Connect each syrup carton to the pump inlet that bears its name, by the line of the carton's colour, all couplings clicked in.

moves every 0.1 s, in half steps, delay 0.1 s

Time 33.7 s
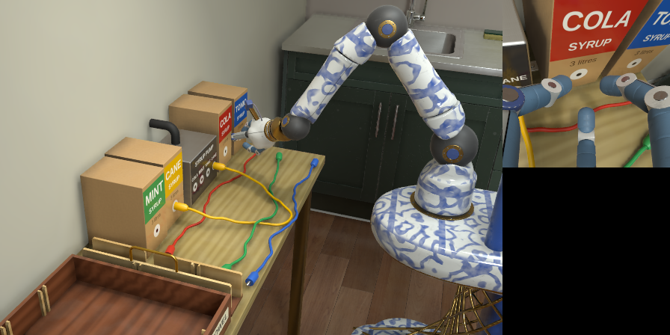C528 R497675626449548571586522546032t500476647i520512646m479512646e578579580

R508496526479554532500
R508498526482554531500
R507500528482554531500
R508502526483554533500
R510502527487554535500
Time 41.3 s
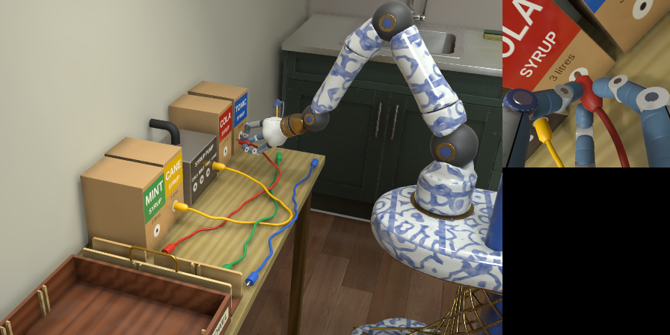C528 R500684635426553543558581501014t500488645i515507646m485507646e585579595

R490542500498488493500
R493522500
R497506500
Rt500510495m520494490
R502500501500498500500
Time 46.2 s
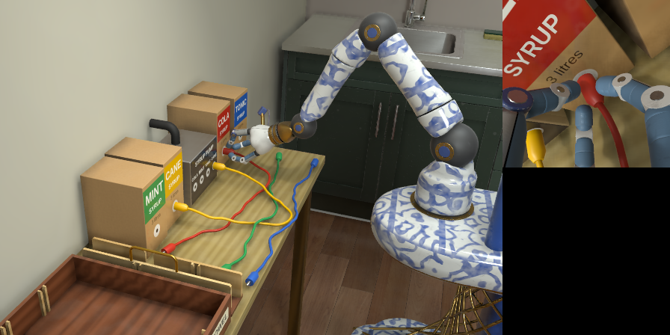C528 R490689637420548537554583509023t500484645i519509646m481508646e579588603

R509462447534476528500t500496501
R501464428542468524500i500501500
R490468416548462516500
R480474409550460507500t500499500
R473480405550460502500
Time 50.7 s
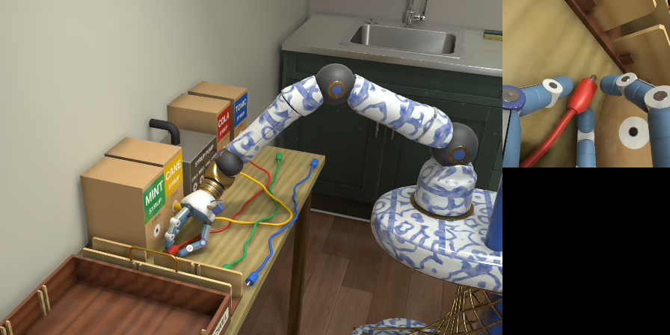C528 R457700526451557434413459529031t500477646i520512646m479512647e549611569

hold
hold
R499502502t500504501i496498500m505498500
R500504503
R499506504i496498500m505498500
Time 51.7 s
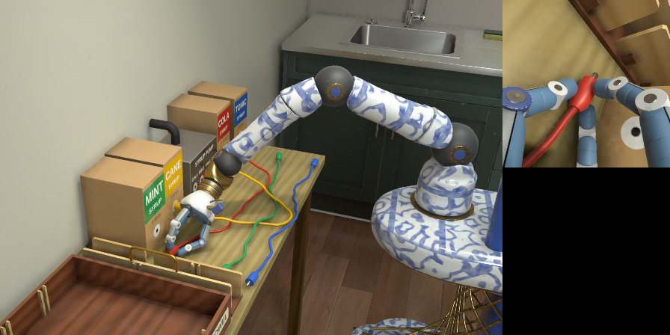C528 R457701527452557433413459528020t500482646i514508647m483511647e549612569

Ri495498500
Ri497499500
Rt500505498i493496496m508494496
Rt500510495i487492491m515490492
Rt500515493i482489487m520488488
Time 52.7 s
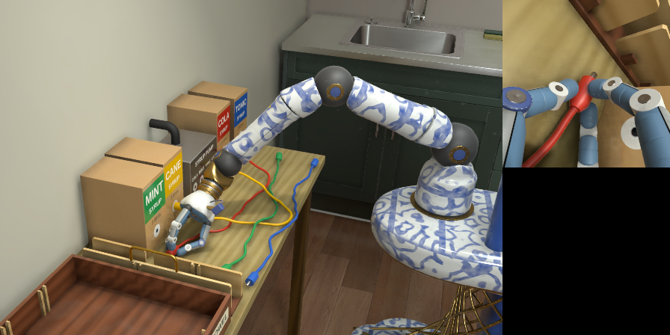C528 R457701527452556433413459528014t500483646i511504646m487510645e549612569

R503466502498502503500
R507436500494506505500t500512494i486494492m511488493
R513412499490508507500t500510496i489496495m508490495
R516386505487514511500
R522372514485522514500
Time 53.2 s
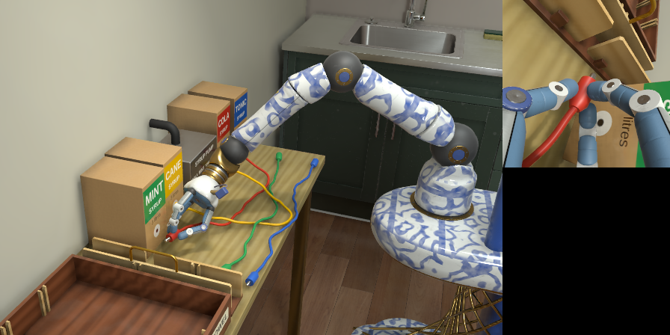C528 R459686527446551432416457534014t500482646i509504645m486510646e553603570

R530372530485534514500t500511495i490496494m509490494
R537386545485544514500t500513494i488495493m512489493
R539418558489550512500t500514493i487494492m514488492e583424482
R537450567493554510500t500516492i485493491m516487490e569440467
R535480573496556505500e554458460
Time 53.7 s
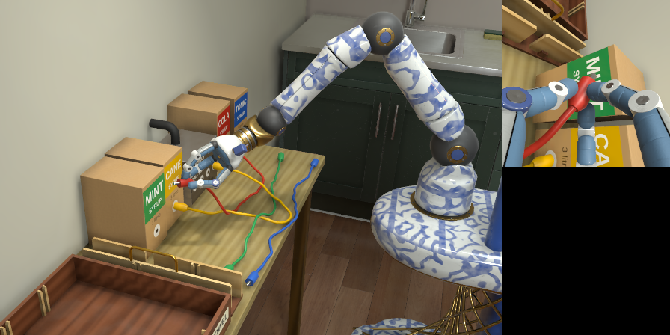C528 R466658539420536452440454566014t500482646i509504645m485509646e574580571

R535502578498558503500i486493491e538474461
R532518581499560502500e522486459
R531530583500560500500e508496459
R528548580501558496500e492508457
R523564579500558490500
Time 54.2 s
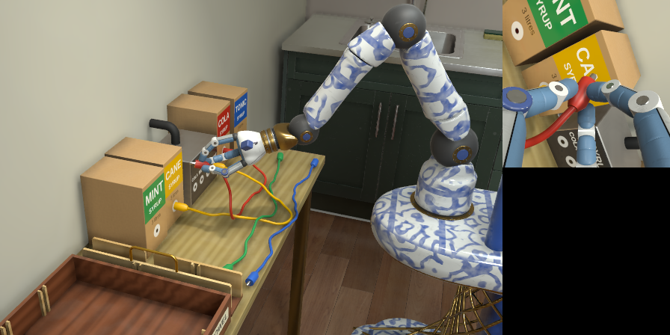C528 R475661560406534498481454587014t500482646i508504645m485509646e583574561

R517584575497554483500
R511598566497548480500
R503596547495534479500
R499584529494522481500i487492491m515486490
R497564518495514486500
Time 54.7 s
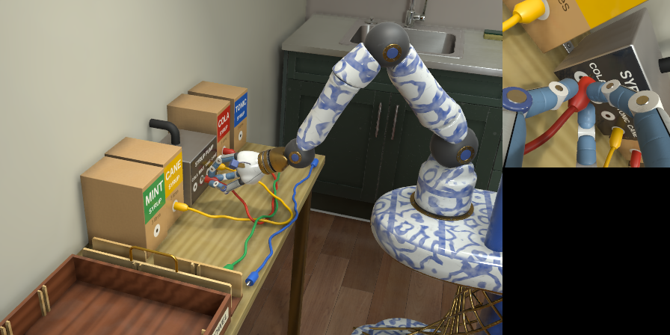C528 R479683578418548532510457590014t500483646i508504645m485509646e573582553

R497548510497508490500
R498526506t500514493i490494494m512488492
Rt500511494i493496496m509489494
R500500500498500499500
Rt500512494i493495496
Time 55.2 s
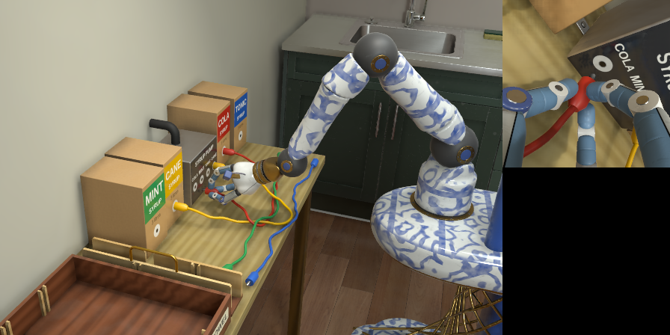C528 R478691580423553535512458590014t500482646i509504645m485509646e567587552

hold
hold
R495498504502496501500
R491498508502492501500
R488498513502490501500
R486496512500492500500
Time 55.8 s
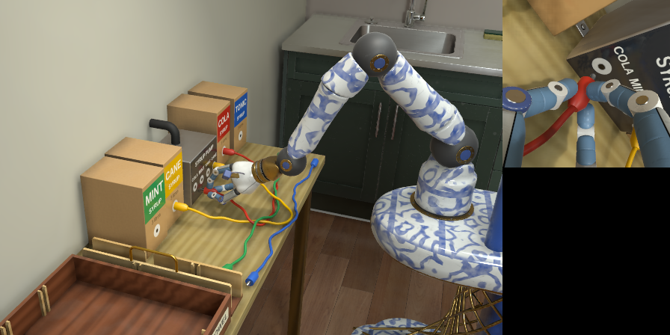C528 R477691581422553533510458590014t500482646i509504645m485508646e567587553

R486496509500494500500
R485498507i494496496
R482500507
R481498506
R488500506t500514493i494495496m511489493
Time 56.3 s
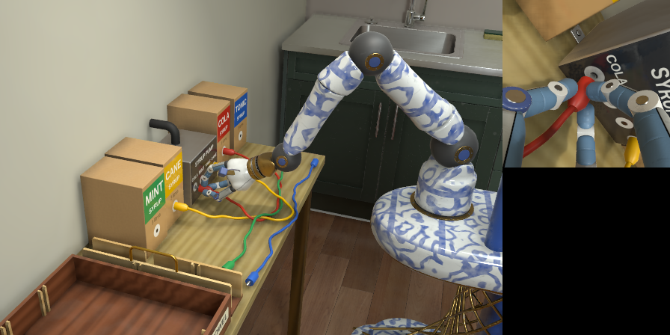C528 R473691583420553530506458590014t500482646i509504645m484508646e565588556

R492500504t500515493i492494495m513488492
Rt500516492i490492494m515487491
Rt499517491i489492493m516487490
hold
R492500504i490492493
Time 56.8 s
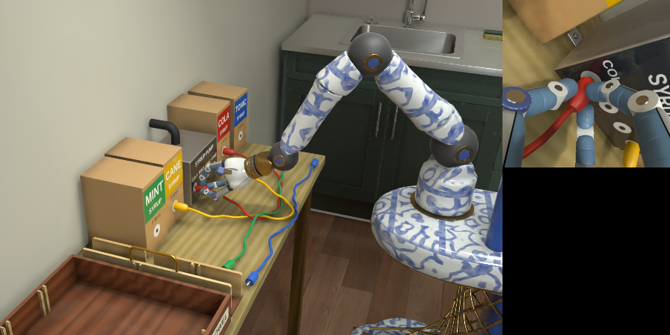C528 R472691583420553530506458590014t500482646i508504645m484508646e565588557

R486500505
R482500507
R481500509
R477500511
R478498509t499517491i491493494
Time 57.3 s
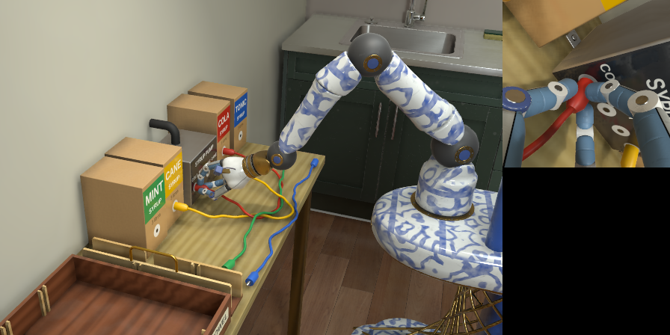C528 R471690584421553530506458590013t500482646i508503645m484507646e565589557

R481498509t500514493i485493490m519491489
hold
R492500504
R502502501
R502502501
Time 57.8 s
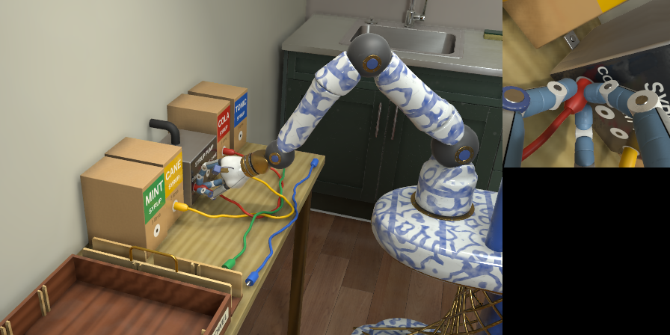C528 R470690584421553529505458591013t500482646i507503644m483507645e564589557

hold
R499500502
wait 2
R503500500
R507500498
Rt500512495i487494492m515491492
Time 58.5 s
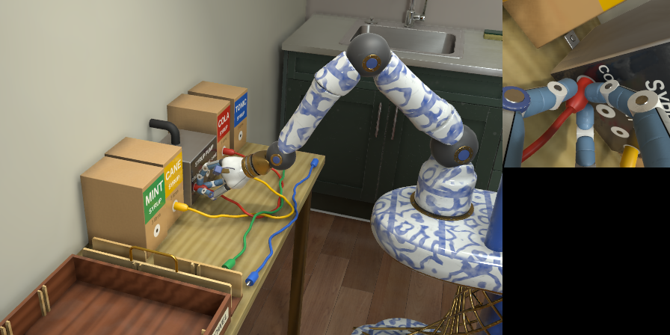C528 R470690584420553530506458590013t500482646i507503644m484508645e565589557

Rt500513494i485492490m516489491
Rt500514494i484492489m517488490
hold
Rt500511495i488494492m513491493
Rt500504499i496498498m505497498
R503500500t500499500i501500500m499500500
R504498501t500499500i501501500m499500500
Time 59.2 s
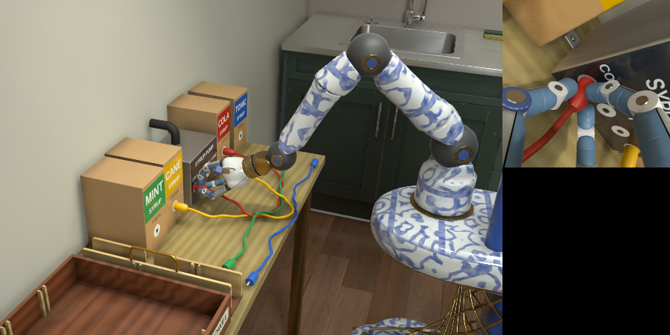C528 R471690584420553530506458590014t500481647i508504645m484509646e565589557

R506496499t500498499i502501499m498501499
R511490498502502501500t500498499i502501500m498501499
R517484497502502504500t500496499i506504501m496502500
R526472499502506507500t500495500i510506502
R538464503502510507500t500497501i510506502m498501501
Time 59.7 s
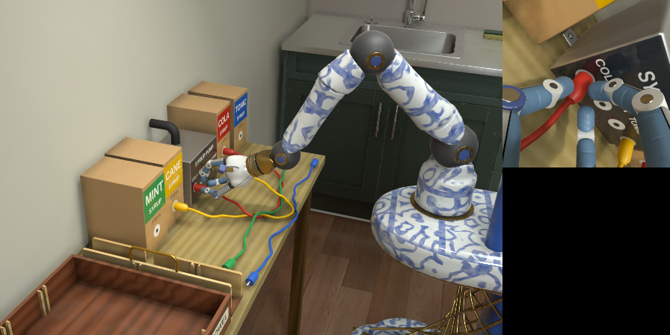C528 R473688583420551531508457590023t500477646i512506645m481511646e566587556

R559456514504522508500t500500501i507505501
R580454527504536508500m500501500
R592460540502550504500
R597470554500558500500
R598480562498562499500i501500500
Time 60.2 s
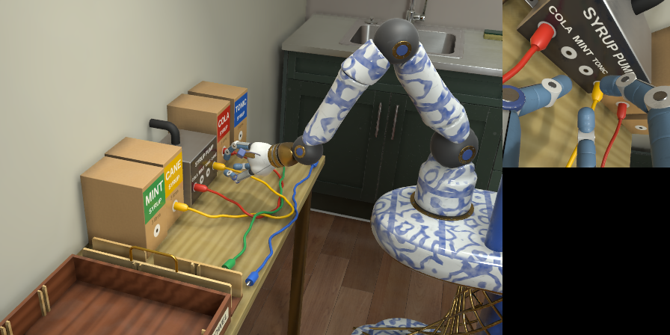C528 R492677591430546554535456583031t500476647i520512646m480512646e577579551

R594488564497564498500
R592494568496566495500
R589500565494564495500
R590506566491564496500
R592512568488564496500e489502514
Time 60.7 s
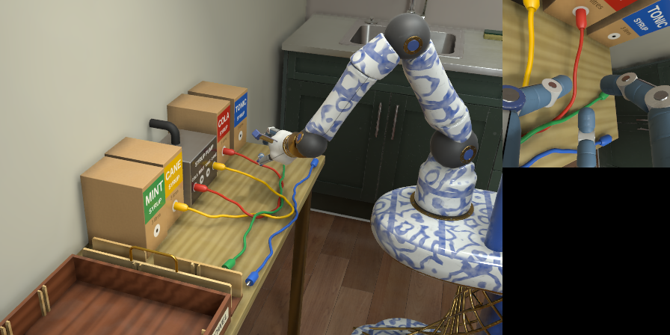C528 R517675608469550581573457554032t500476647i521512646m480512646e582576549

R590518566488562496500
R589524565487560498500
R583530559486554499500
R572532551484546501500
R557530537486536502500
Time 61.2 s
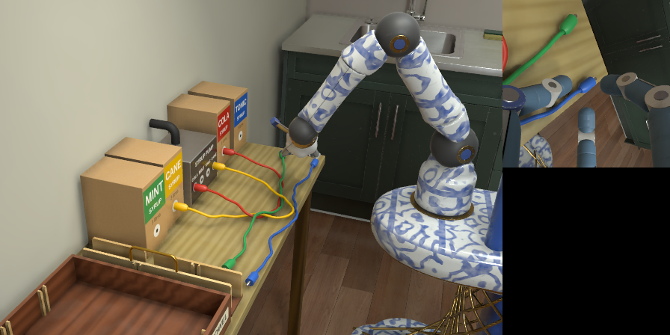C528 R542681624512559580590460516032t500476647i521512646m480512646e579577555

R541524528490526503500
R524514515494514501500
hold
R500500500500502500500
hold
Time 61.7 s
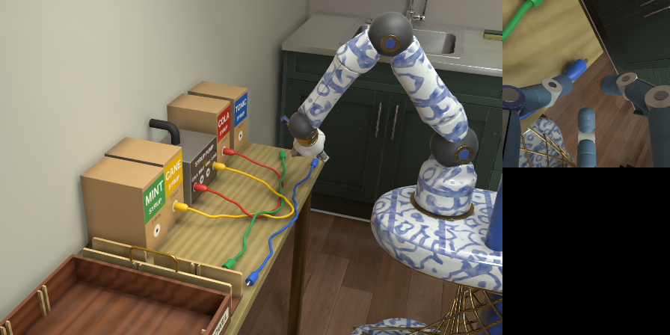C528 R550685629524564573592462504032t500476647i521512646m480512646e576578561

R500502503
R506510519504502498500
R511520536507504498500
R511532543510506497500
R512536541510504497500
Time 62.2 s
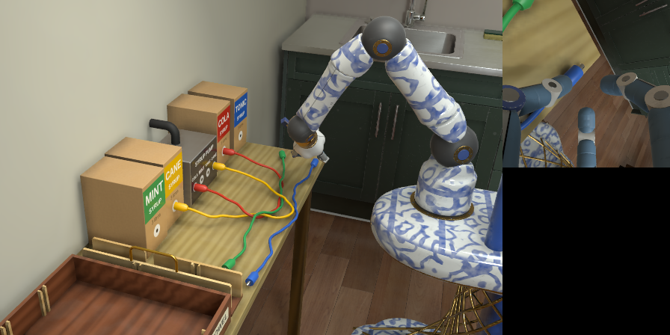C528 R551688634526562574592461500032t500476647i521512646m480512646e573581561

R510538530507504498500
R506534519504502498500
R502526507
R502520501
R500514500
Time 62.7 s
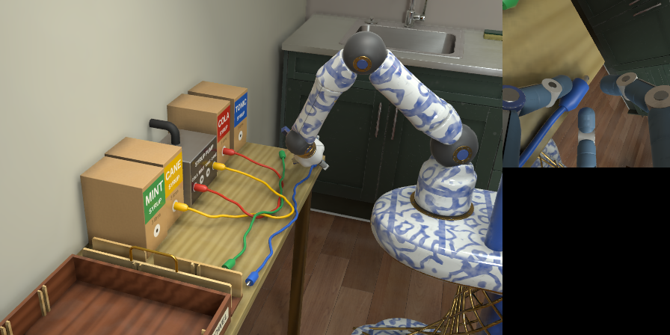C528 R553697639530557576591459496032t500476647i521512646m480512646e564589562

R500512500
hold
hold
hold
R500502500t500506499i496498500m503498500
R501506498t500506499
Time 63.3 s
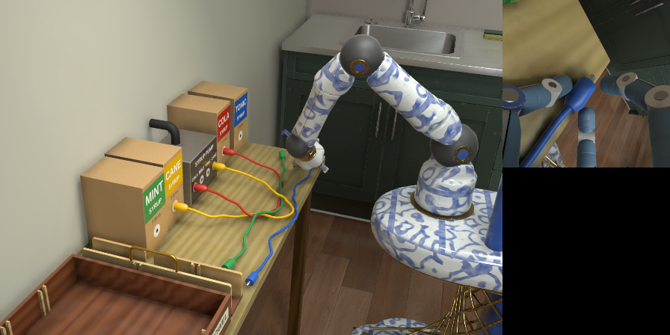C528 R553699639529558576591459496032t500476647i521512646m480512646e562591562

R501508498t500505500i496498500m503498500
R501508498t500504500i496498500m504498500
Rt500498500i496498500m499500500
Ri496498500
Ri496498500
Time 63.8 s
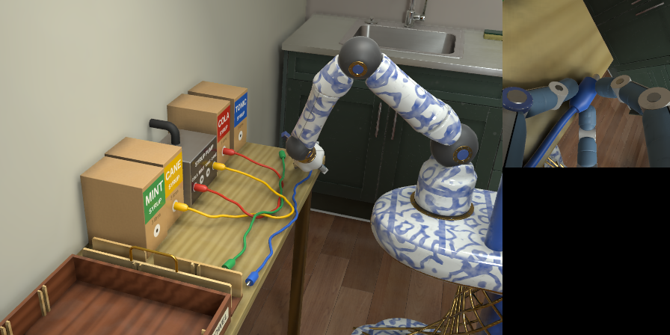C528 R553700639529557576591459496021t500483646i516509647m483511647e561592562

Rt500498501i496498500
Rt500498501i496498500
Ri496497500
Rt500501500i496498498m503497499
Rt500507497i489494493m510493495
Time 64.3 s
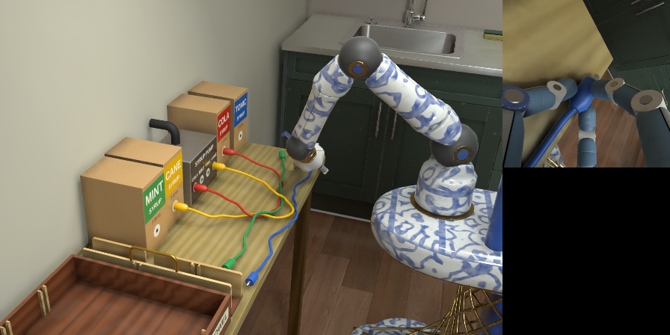C528 R553700639529557576591459496020t500481646i512507647m482511646e561592562

Rt500512494i483490488m517490491
Rt500513494i482489488m517490491
hold
R498504499t500511495
R497502498
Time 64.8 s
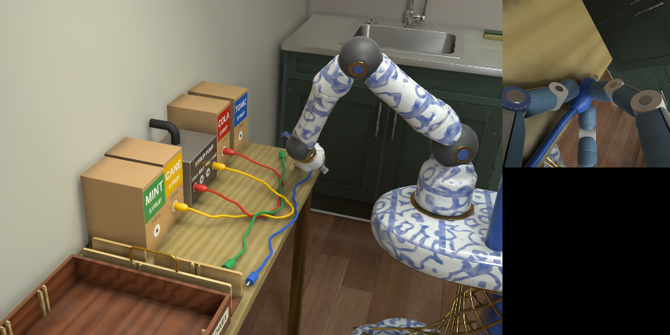C528 R553700639529557577591459496015t500484645i510506646m485510645e561592562

R493488492500500500500m515489491
R485472487
R477448478503500500500t500509496i488493492m513491493
R467430471t500507497i492495495m510493495e536464485
R456406462504502498500t500508496i491494494m511492494
